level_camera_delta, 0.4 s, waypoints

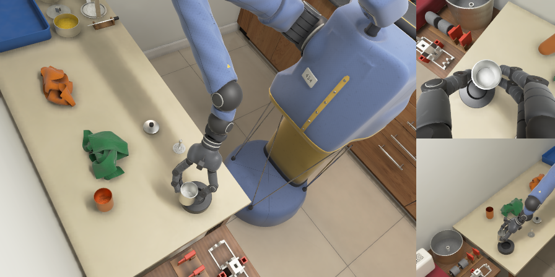R 114 998 417, -23 83 -50, -91 0 42, 50, tips 0 -37 176, 15 36 178, -15 36 178. Base. Camera 1113, 15 84 52, 99 -17 0

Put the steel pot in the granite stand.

R536506520500505500485t500508499i500493499m500493499 B500500500
